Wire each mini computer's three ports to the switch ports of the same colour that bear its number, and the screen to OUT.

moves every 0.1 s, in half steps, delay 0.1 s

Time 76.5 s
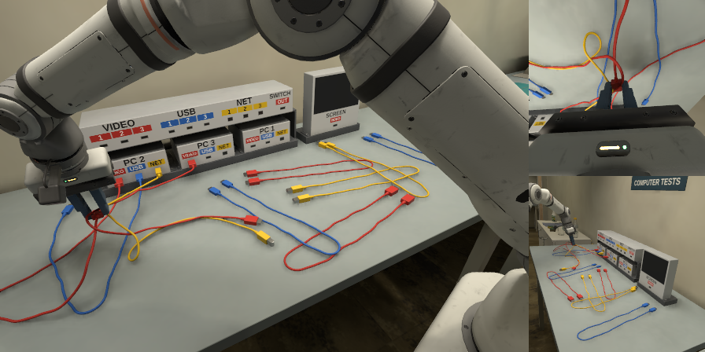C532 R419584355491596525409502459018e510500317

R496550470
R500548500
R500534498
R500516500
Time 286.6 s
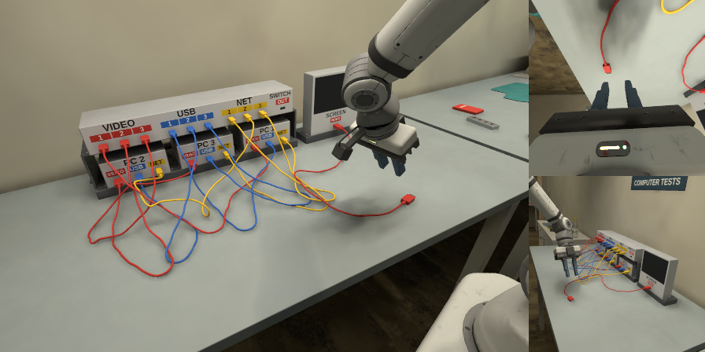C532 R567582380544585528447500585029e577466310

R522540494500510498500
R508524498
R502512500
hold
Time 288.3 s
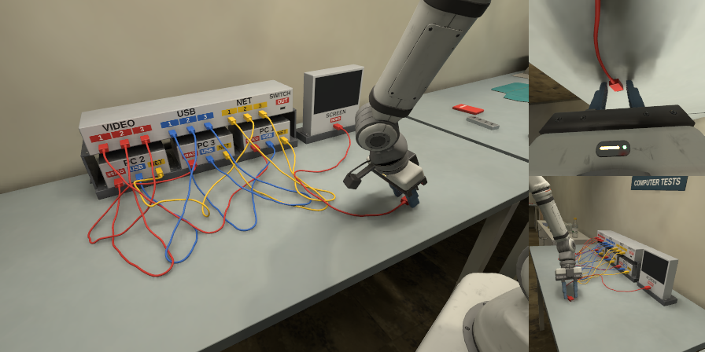C532 R577602381549585519465500594034e569471330

hold
R500500500500500500466
hold
hold
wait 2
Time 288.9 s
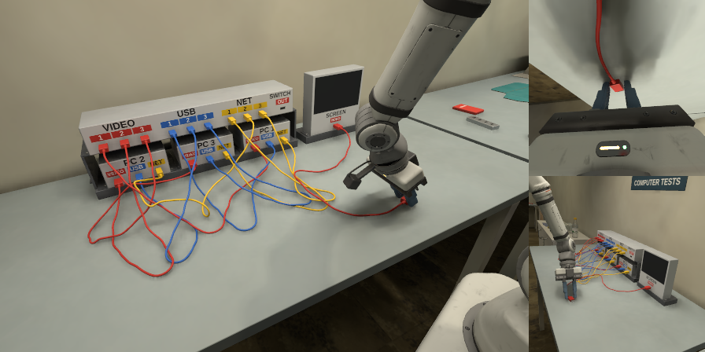C532 R577602381549585519465500594021e569471330

hold
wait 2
R500482500
R498462502500498500500
R492438506500494500500
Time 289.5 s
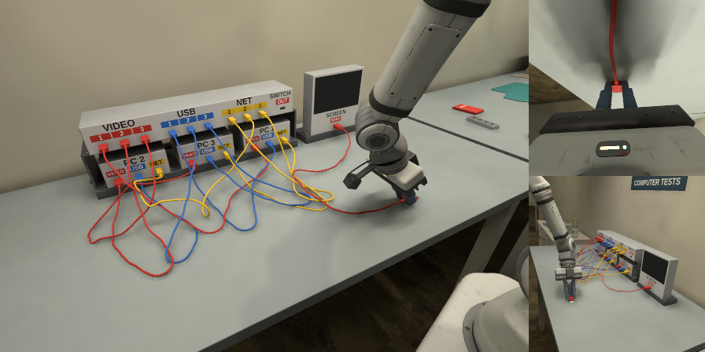C532 R577601381549585519465500594017e569471329

R486424510500488500500
R476412518500478500500
R470408526500472498500
R462416532500466498500
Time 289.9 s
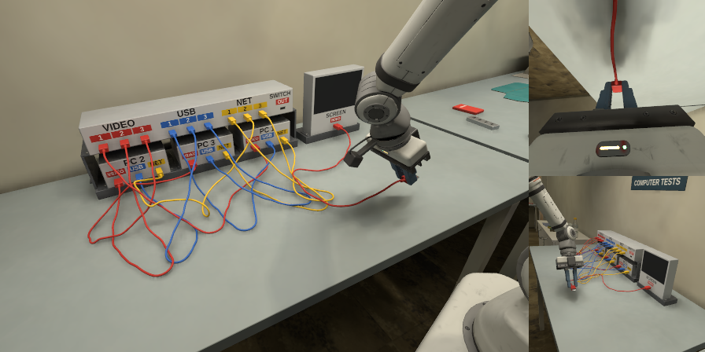C532 R575587383547585523457500590017e575467316

R456428536500462498500
R454446536502460500500
R454460536502460500500
R454474538500458500500
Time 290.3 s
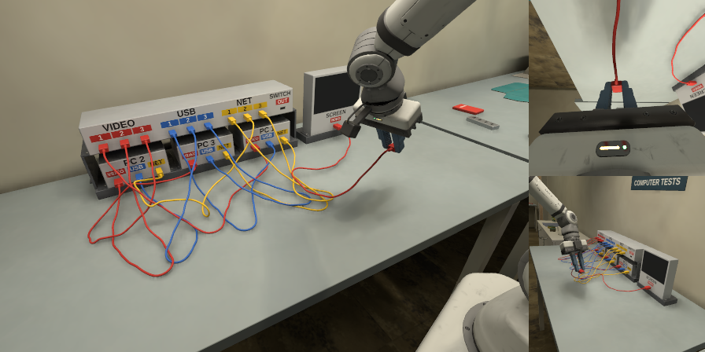C532 R566572390541585535435500576017e579465307

R454480538500458500500
R454488536500460500500
R454492536502460500500
R454496538502460500500
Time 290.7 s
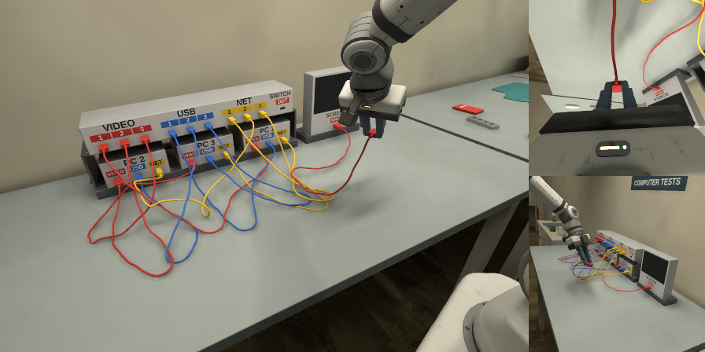C532 R557568398529585545416500555018e580465307

R456498538500458500500
R454498536500458500500
R454498536500460500500
R454498536502460500500
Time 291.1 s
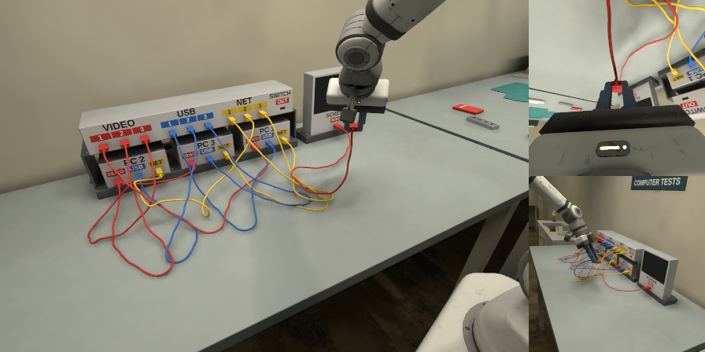C532 R548567406516584551404500529018e578465309

R454500538502460502500
R454500536502458502500
R456498536500460500500
R456496536500460500500
